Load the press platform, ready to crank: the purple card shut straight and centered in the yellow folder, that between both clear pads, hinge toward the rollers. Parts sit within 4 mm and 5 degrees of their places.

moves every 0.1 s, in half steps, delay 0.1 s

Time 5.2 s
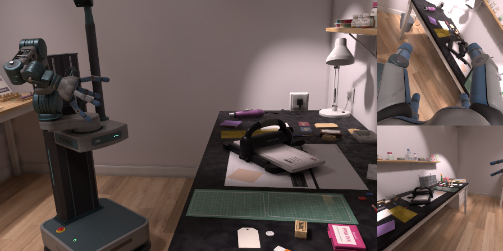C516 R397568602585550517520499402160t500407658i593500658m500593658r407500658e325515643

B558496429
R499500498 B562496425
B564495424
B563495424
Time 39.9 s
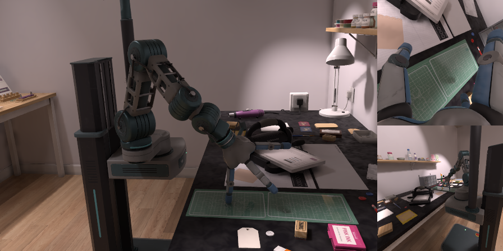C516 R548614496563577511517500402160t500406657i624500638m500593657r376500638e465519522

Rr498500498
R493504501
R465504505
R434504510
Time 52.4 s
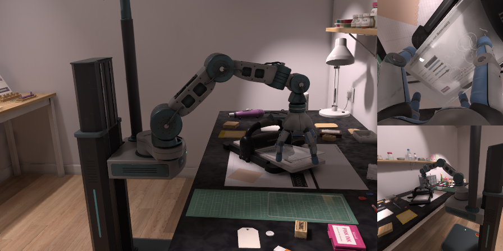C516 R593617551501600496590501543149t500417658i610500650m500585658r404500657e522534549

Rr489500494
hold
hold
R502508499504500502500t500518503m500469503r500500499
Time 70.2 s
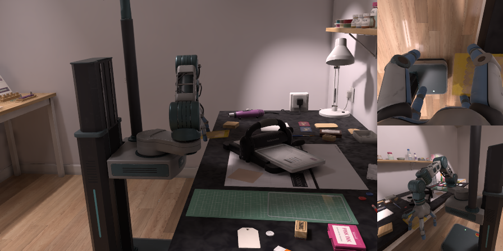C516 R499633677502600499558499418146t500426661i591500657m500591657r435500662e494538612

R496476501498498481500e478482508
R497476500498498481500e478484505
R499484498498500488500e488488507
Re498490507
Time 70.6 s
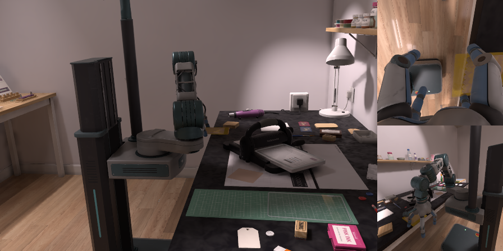C516 R498628677513599498558491419146t500426661i591500657m500591657r435500662e490534613

hold
R498500501499500498500
hold
hold
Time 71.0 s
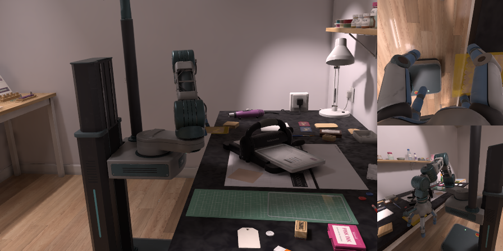C516 R498628677514599498557490419146t500426661i591500657m500591657r435500662e490534613

hold
R503466497500496500500
R506432498500492500500
R513412497500484500500
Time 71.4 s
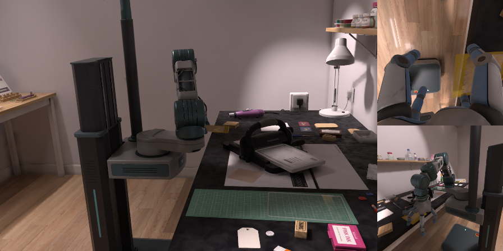C516 R499621677513599498560490420146t500426661i591500657m500591657r435500662e491531611

R522406495500476500500
R535402489500474500500
R546402483500472500500
R556406480498472501500
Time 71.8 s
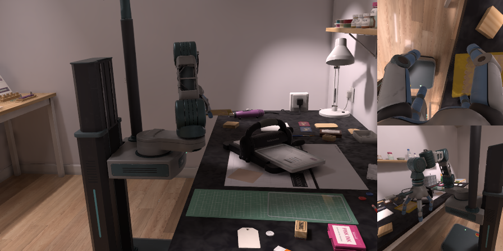C516 R506601675513599501574491433146t500426661i591500657m500591657r435500662e494523604

R565412478497472500500
R574422473497472500500
R580430468499472498500
R586438463499472498500
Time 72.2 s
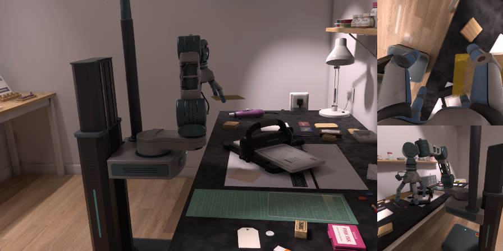C516 R519585670512599503585492448146t500426661i591500657m500591657r435500662e497519599

R588444459499472498500
R590452455497472500500
R592460448497472500500
R592470442499472498500
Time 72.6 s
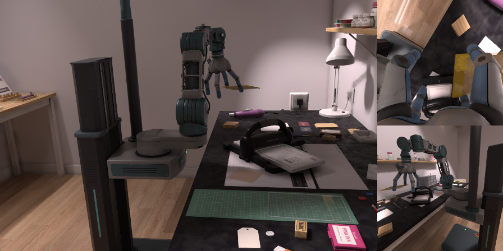C516 R540572659510599505595492470146t500426661i591500657m500591657r435500662e503515594

R591474438499472498500
R589480432500472500500
R585484430500472500500
R583488419499472498500
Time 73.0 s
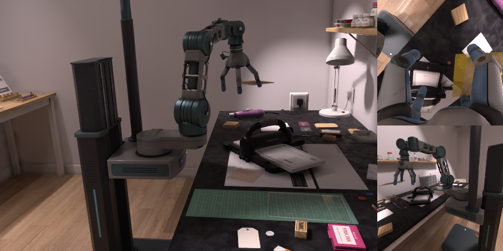C516 R558567645508599507599493491146t500426661i591500657m500591657r435500662e508516588

R579488420499472498500
R574490416500472500500
R571492410500472500500
R566492407500472500500
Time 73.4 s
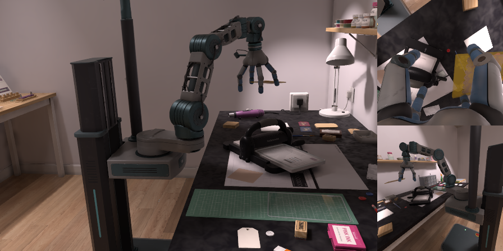C516 R574565627506599508599493512146t500426661i591500657m500591657r435500662e515520582

R562494408499472498500
R557496402499474498500
R553496400498472501500
R550500400498472501500
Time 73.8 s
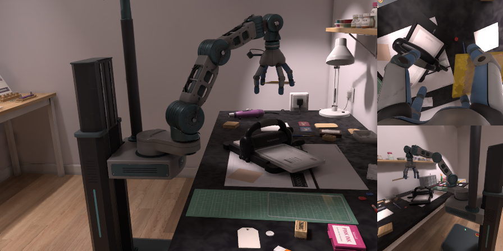C516 R586564607504600509594493533146t500426661i591500657m500591657r435500662e523524575

R546506398499472498500
R537510394499472498500
R535512394499472498500
R532518394497472500500
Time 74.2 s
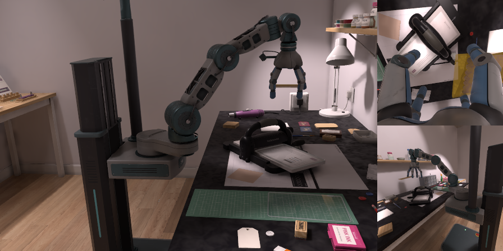C516 R595565585502600509585493552146t500426661i591500657m500591657r435500662e529529567

R527524395498472501500
R525530394500472500500
R520538395499472498500
R514544398499472498500
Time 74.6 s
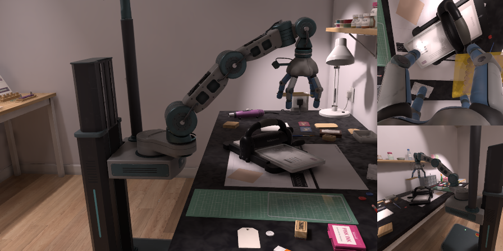C516 R600572562500600509572494569146t500426661i591500657m500591657r435500662e534534557

R513550402497472500500e512538449
R510562409497472500500
R507574417499472498500
R503584431499472498500
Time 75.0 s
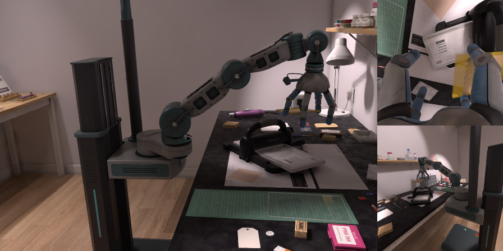C516 R602585542499600508555495583146t500426661i591500657m500591657r435500662e536543546

R500592446499472498500
R498592466500474500500
R495588481500478500500
R496578495499484498500
